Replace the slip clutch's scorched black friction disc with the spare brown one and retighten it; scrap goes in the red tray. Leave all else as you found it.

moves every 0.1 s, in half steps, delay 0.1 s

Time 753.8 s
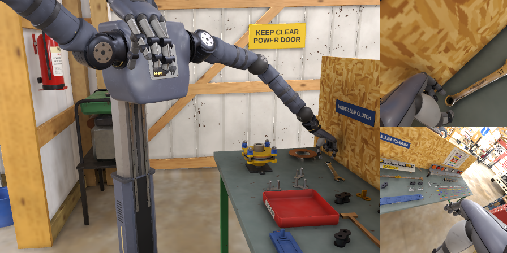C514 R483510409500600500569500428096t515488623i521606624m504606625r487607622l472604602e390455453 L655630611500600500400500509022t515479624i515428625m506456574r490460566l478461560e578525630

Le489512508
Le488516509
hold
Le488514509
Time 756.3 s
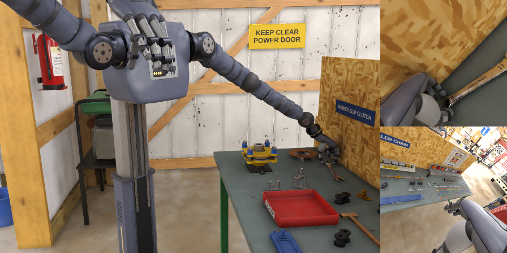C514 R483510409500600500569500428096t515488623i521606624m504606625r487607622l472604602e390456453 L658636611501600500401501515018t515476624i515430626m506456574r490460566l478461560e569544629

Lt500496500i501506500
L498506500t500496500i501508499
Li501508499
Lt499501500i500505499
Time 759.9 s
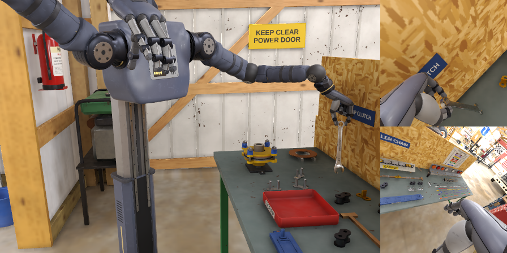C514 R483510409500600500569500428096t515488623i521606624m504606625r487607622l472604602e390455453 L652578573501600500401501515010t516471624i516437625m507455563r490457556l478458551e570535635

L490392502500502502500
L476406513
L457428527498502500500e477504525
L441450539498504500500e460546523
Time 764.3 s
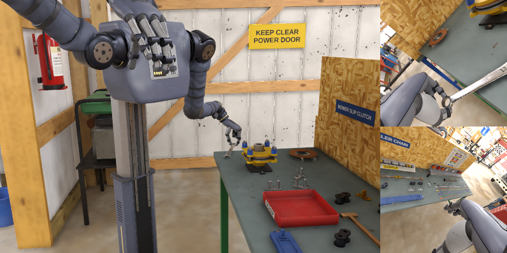C514 R483510409500600500569500428096t515488623i521606624m504606625r487607622l472604602e390455453 L559635687500600500404500529010t515470624i516437625m507455563r490457556l478458551e504574628

L500512500t503482494
L500504500
hold
hold
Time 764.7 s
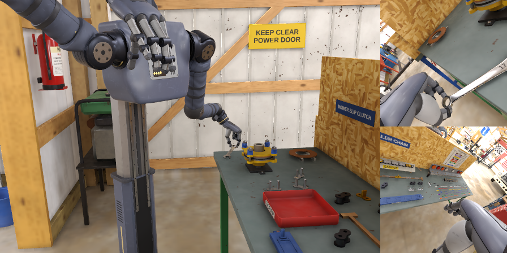C514 R483510409500600500569500428096t515488623i521606624m504606625r487607622l472604602e390455453 L559637688500600500404500529010t516470624i516437625m507455563r490457556l478458551e505574628

Lt501488497i501512497
L500498502t500497499i500503499
Lt500501500i500499500
L500496502t500502500i501498500
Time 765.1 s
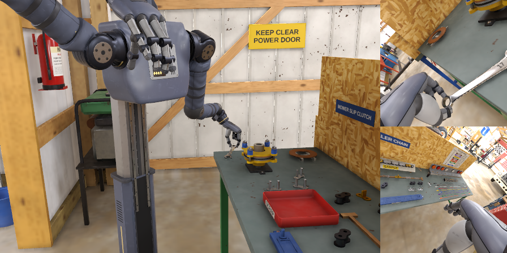C514 R483510409500600500569500428096t515488623i521606624m504606625r487607622l472604602e390455453 L559637688500600500404500528011t516471624i515436626m507455563r490457556l478458551e505574628

L500488500t500503500i501497500
L500478500t500505500i500494500m500500501r500500501l500500501
L500462500t500507500i500492500m500501505r500502504l501502503
L500448498i499494500m500501506r500501503l500501503
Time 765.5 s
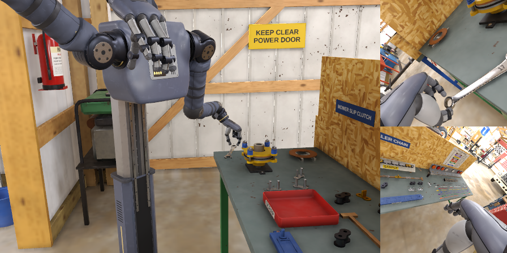C514 R483510409500600500569500428096t515488623i521606624m504606625r487607622l472604602e390455453 L559633688500600500404500528018t516475624i516431626m507455563r490457556l478458552e504574628

L500446500m500500506r500502506l501502505
L500454500t499502501m500500506r500500504l500501503
L500472500m500500505r500500504
Lm500501504r500500502l500500502
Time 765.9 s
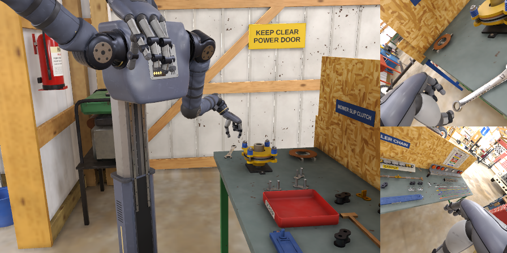C514 R483510409500600500569500428096t515488623i521606624m504606625r487607622l472604602e390455453 L559623688500600501404500528024t516480624i515426626m507456570r490459562l478460556e502573628

L500500500r500500502
Lr500500502
R497502496t500504501i500496501m500496500r500496500l500497502 L500496500r500500502l501500502e508502498
R479508486502500498500t500512501i500488501m500488500r500488500l500491505 L500482500r500501501
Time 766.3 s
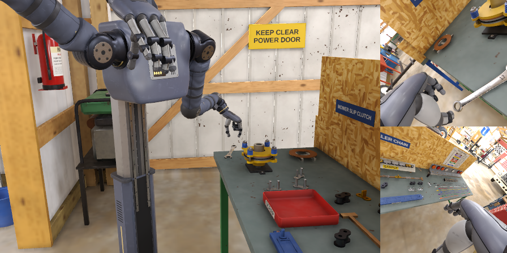C514 R483510409500600500569500428096t515488623i521606624m504606625r487607622l472604602e390455453 L559622688500600500404500528024t515481625i515426626m507457574r490459565l478461558e501573629

R459516472501500496500t500511501i500487501m500488500r500488500 L500464500r500501501
R435524454501502494500t500513500i500488500m500488500r500488500l501491504 L498446500
R421534445502502491500t500512500i500489500m500488500r500488500l501490503 L498434498
R421548445504498491500t500512500i500489500m500488500r500488500l501490502 L498430498
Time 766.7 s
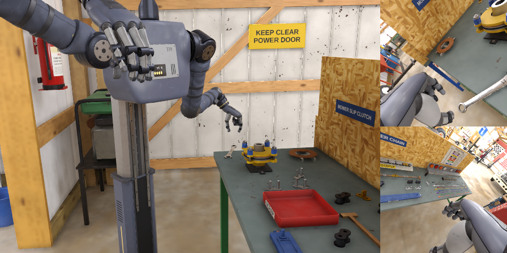C514 R473514402504600501568498427073t515503624i521590626m504592625r488592622l472594608e383464453 L560613688500600500404500528024t515481625i515426626m507457574r490460566l479461560e501573629

R430560449505496493500t500513500i500489500m500488500r500488500l500488501e456606493 L498434500
R449576460505496495500t500511500i500489500m500488500r500488500l500488500e469588498 L502448500
R468590472505494495500t500510500i500488500m500488500r500488500l500488500e482554502 L502462502
R484598483505490495500t500509500i500487500m500488500r500488500l500488500 L502480502
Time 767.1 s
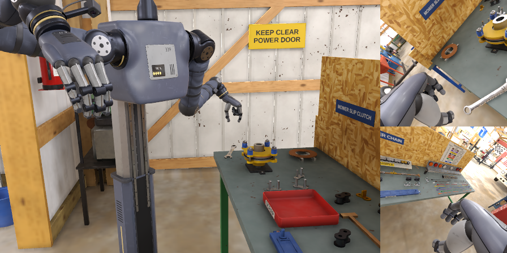C514 R460529392510599505570497429044t515517624i521576626m504576625r488576622l473578609e372487451 L559600687500600500404500528024t515481625i515426626m507457574r490460566l479461560e500571632

R496602493505488497500t500509500i500492500m500489500r500489500l500490500 L502494502
R511604504505486497500t500509500i500494500m500495500r500495500l500495500
R525602511507484494500t500504500i500496500m500496500r500496500l500497500
R539594519505482495500t500504500
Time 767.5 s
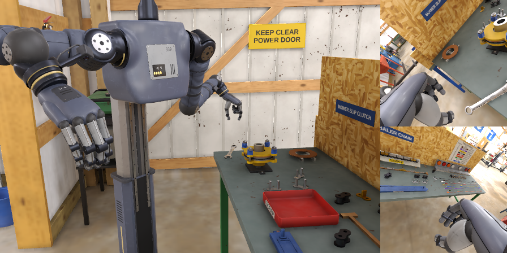C514 R460551391513599511577497436022t515528625i521565626m504565625r488565622l473567609e372495450 L559598688500600500404500528024t515481625i515426626m507457574r490460566l479461560e499570633

R548588525504482497500t500505498i500496498m500497499r500499500 L500500500
R556580533502480498500t500502500i500500499m500499500
R563574538501480496500i500501500
R568566543501478496500
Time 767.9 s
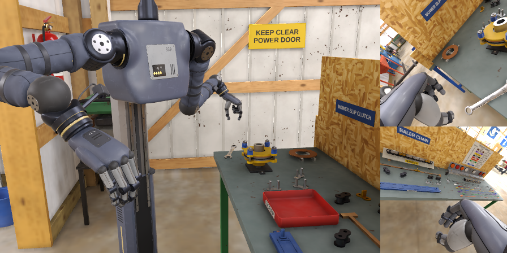C514 R471570397514598516586496449016t515531624i521562624m504563625r488564622l473566609e377513445 L559598688500600500404500528024t515481625i515426626m507457574r490460566l479461560e499570633

R571562546501478496500
R573556548499478496500
R574550552497476496500
R577542555497476496500
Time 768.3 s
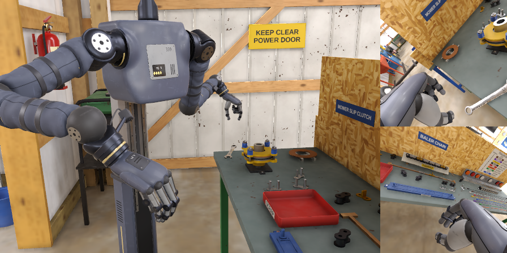C514 R487583407514597518593494464018t515530625i521563625m504563626r488564622l473566609e386531443 L559598688500600500404500528024t515481625i515426626m507457574r490460566l479461560e499570633

R579538557497476496500
R580532559497476495500
R581528563495476495500
R581524563493476495500
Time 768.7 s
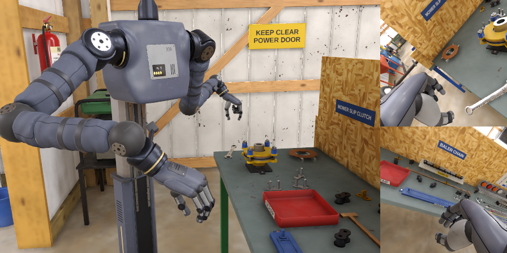C514 R505591420513597518598490482018t515530625i521563625m504563626r488564622l473566609e399543443 L559598688500600500404500528024t515481625i515426626m507457574r490460566l479461560e499570633

R581522563492476493500
R579520565492476493500
R579514567492474493500
R578510570492474493500
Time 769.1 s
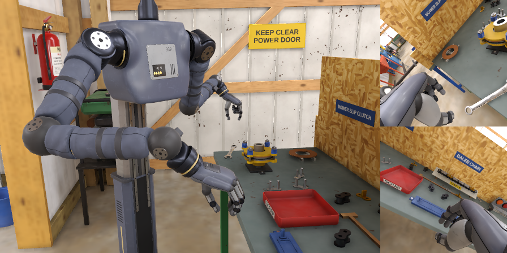C514 R520596432514598516599486499018t515530625i521563625m504563626r488564622l473566609e413552444 L559598688500600500404500528024t515481625i515426626m507457574r490460566l479461560e499570633

R578508570492476493500
R578506570491476494500
R576504570491476494500
R576502570491476494500
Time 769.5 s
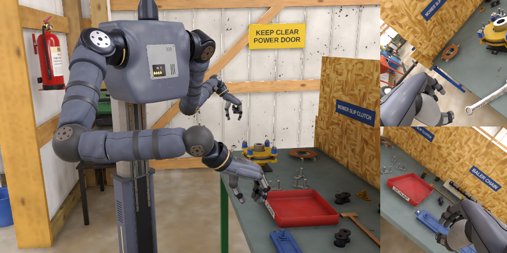C514 R540598450516598512596482522018t515530625i521563625m504563626r488564622l473566609e429558446 L559598688500600500404500528024t515481625i515426626m507457574r490460566l479461560e499570633

R573502566491478494500
R558502553492482493500
R543502538495486495500
R521502520497492496500
